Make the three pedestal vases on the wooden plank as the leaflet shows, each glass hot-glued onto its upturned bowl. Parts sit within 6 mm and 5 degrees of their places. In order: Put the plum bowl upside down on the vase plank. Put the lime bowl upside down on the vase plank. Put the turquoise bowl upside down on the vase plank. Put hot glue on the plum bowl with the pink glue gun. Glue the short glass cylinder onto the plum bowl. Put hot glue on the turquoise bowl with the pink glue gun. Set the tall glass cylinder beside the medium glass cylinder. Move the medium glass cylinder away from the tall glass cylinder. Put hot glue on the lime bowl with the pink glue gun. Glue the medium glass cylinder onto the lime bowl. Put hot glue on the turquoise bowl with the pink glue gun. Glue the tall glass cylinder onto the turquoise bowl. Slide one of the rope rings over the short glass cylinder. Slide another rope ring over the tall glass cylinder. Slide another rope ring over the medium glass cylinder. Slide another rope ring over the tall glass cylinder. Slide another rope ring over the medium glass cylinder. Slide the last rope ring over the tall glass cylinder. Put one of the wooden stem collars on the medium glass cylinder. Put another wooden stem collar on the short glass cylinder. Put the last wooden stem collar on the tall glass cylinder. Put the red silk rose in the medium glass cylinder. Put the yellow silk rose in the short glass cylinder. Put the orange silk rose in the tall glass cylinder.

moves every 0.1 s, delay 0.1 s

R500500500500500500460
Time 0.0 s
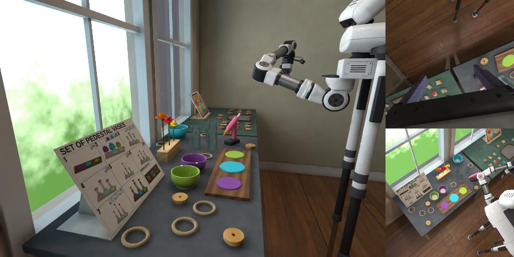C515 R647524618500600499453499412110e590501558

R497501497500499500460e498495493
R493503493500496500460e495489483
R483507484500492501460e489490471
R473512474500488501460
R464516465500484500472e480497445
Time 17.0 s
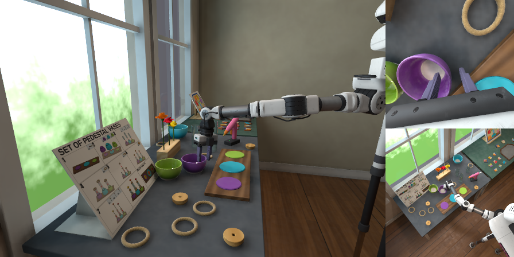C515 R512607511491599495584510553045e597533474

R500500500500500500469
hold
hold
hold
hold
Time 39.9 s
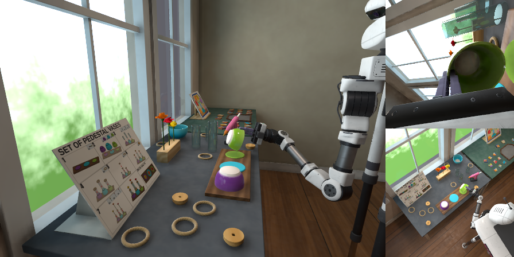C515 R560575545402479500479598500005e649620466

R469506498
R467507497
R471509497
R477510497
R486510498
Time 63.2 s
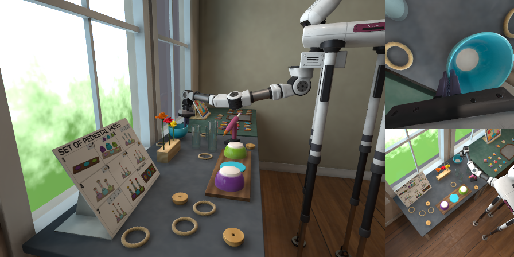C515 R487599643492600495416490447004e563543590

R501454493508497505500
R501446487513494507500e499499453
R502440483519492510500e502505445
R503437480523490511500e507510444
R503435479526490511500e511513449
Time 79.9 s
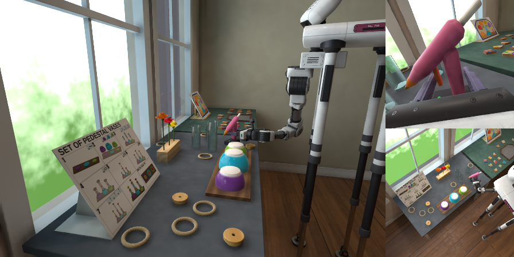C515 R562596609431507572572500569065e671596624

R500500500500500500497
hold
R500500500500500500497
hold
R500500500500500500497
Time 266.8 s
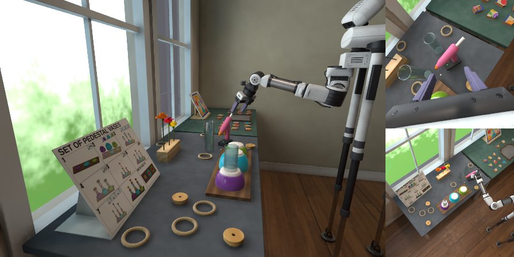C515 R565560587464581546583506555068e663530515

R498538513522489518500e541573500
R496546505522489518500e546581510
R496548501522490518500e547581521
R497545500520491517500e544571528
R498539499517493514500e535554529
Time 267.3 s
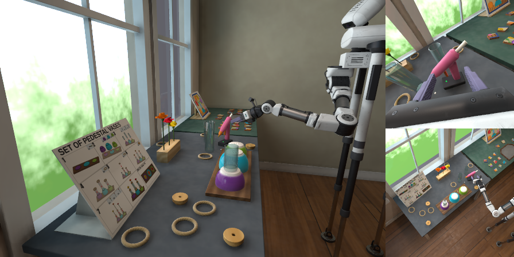C515 R564579594433543560568505573068e683566517

R499528500513495510500e523534522
R499518499508497506500e513519514
R499509499504498503500e505508506
Re502502502
hold
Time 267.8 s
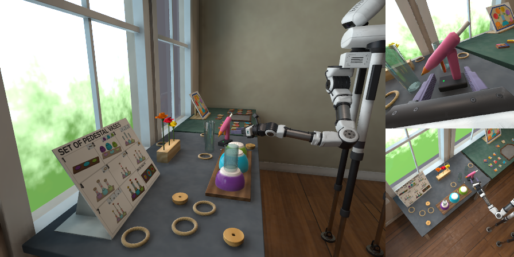C515 R563591595422519560561500579068e694583527

hold
hold
R496502503
R492505508
R486507513
R482509516
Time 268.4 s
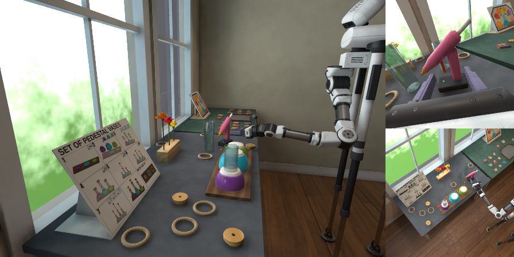C515 R562593596422519560561500579068e692584528

R480508517500501500500
R481507516
R484505512
R487504510e485497504
R491502506e489497502
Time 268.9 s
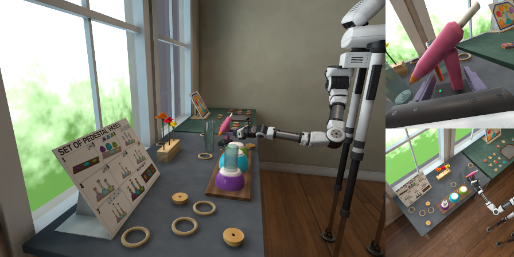C515 R552597604423519561562500579068e682584534

R495501504
hold
R499500501
hold
R500500500
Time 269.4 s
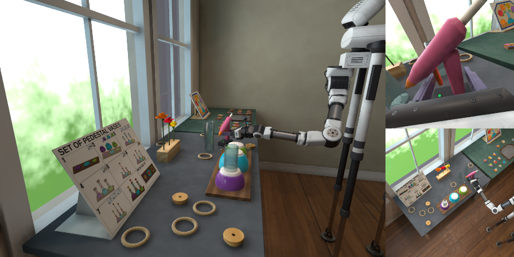C515 R550597606423519560562500579068e678584534

R500500500500500500497
hold
R500500500
R500500500500500500497
hold
R500500500500500500497
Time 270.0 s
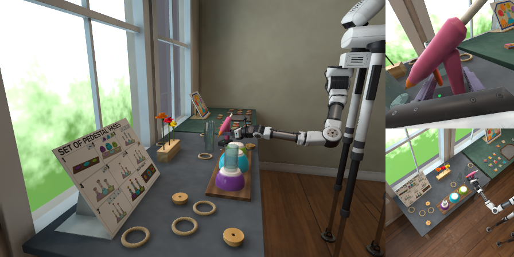C515 R550597606423519560562500579063e678584534

hold
R500500500500500500497
hold
R500500500500500500497
hold
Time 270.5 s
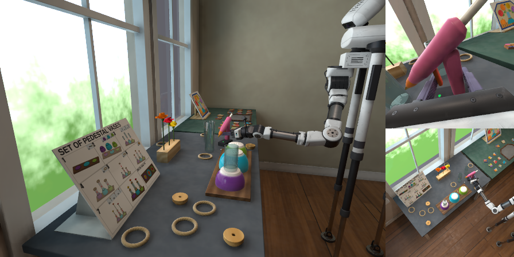C515 R550597606423519560562500579057e678584534

R500500500500500500497
hold
hold
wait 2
R500496500
R500492500
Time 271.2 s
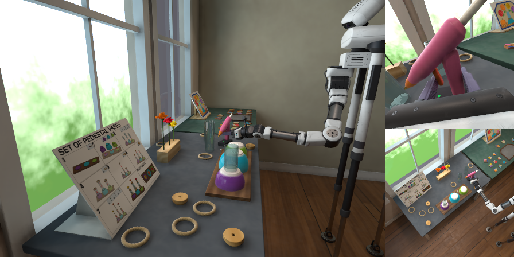C515 R550597606423519560562500579052e678584534

R500482499
R501473498500500500500
R503462495502502499500e497486487
R506454491504505498500e497480482
R510447483506508497500e499479480
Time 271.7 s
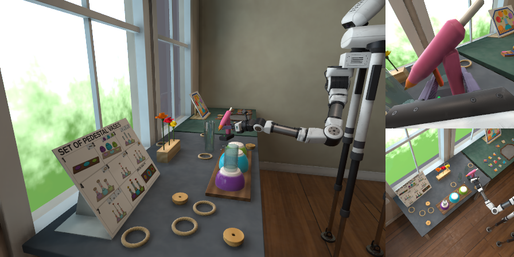C515 R551585605424519562563498578052e678580531

R514447477508511495500e503483483
R519454467509513494500
R523463459510515494500
R527477450510515493500
R529491444510516492500
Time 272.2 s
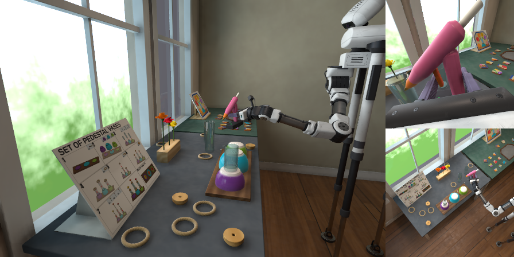C515 R560562588441515579577480561052e680573524

R530508442510516492500e508498495
R529520444509516492500e504496496
R526525451508514492500e498495497
R521526459507512493500e494494498
R515521471505509495500e492495499
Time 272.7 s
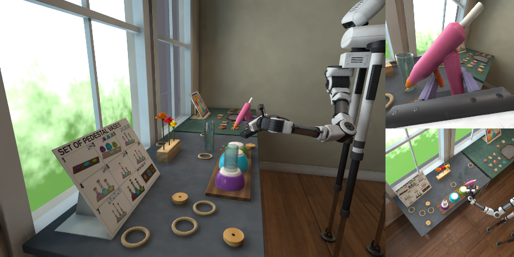C515 R574569561465508593585461535052e684572521

R510513482502506497500
R505506492501503498500
hold
hold
hold
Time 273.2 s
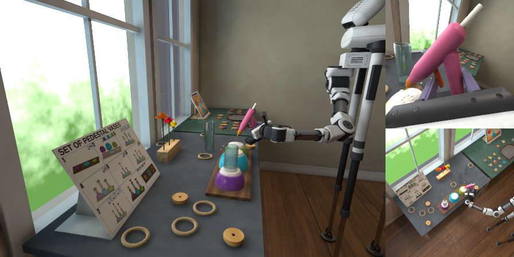C515 R578574554473506596586456527052e681570521

hold
R500501500500500500497
hold
R500502501
R501503501
R501504502500500500497
R501504501
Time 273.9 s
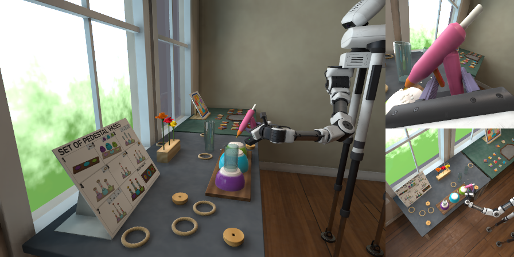C515 R578575554473506596586456527051e681571521

R501504501500500500497
R501505501
R501505502
R500504502
R500504501
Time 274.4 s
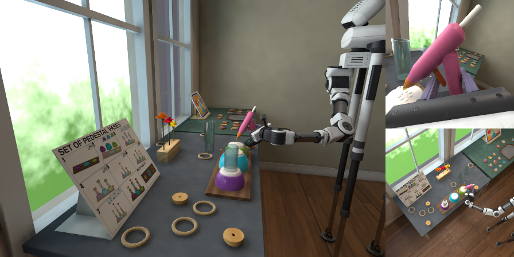C515 R578578555473507596585456527048e682572522

R501504501
R501504502
R501503502
R501503501
hold
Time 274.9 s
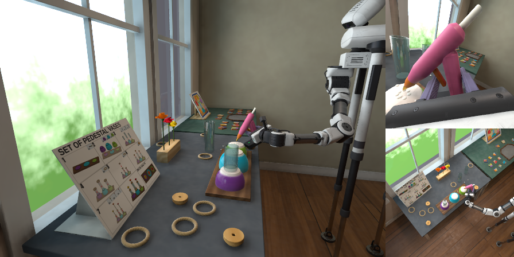C515 R578580556473507596585456527048e682573523

hold
hold
R499499502
R498499504
R498500507
R497500508
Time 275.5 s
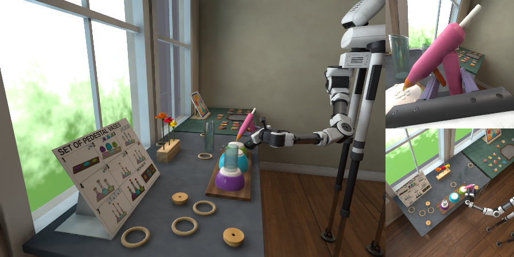C515 R578580557473507596585456527048e682574523

R497499508
R497499506
R496499503
R496499500
R496499497
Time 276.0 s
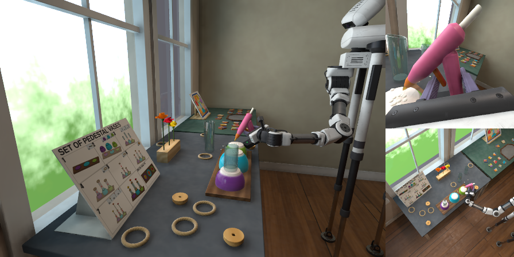C515 R577581560473507596585456527048e681574524

R496499496
R497499496
R497499497
R498499496
R498499496
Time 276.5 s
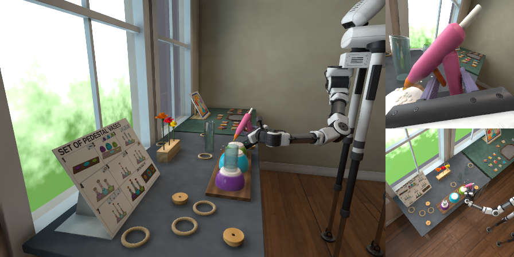C515 R575580559473507596585456527048e678573524

R498500495
R499500494
R499500494500500501500
R500500495
R500500495
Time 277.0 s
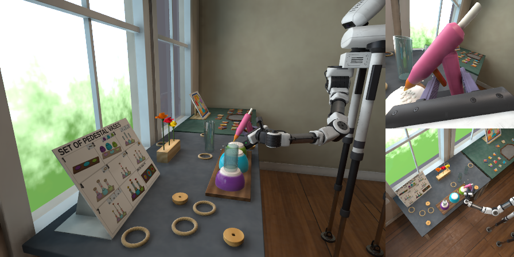C515 R574580556473506596585456527048e677572524

R501500494
R501499495
R502499495
R503499496
R504499496e503497496
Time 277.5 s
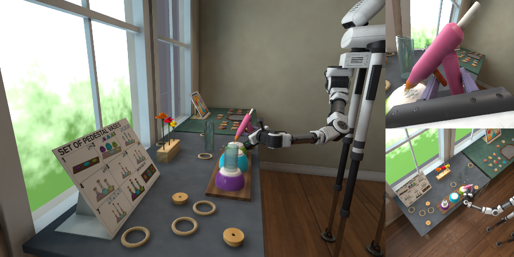C515 R575580554473506596586456527048e677571523

R504499497
R504499497
R505500498
R505500498
R505499499
